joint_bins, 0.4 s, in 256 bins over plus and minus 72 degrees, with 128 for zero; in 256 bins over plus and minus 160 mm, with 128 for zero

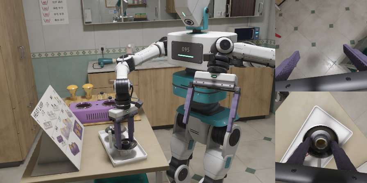R joints 79 1 -88 56 -100 85 -43, 541 9 66, 0 0 -100, 99 15 0, 62. L joints 95 77 -79 118 -109 88 60, 490 403 269, 47 18 -86, 35 -94 0, 128. Torso joints 387. Base. Camera 1114 874 625, -57 -76 -30, -79 61 -4

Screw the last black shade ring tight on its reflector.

130 129 125 129 131 126 44 123 128 128 128 128 128 128 128 255 128 128 128 128
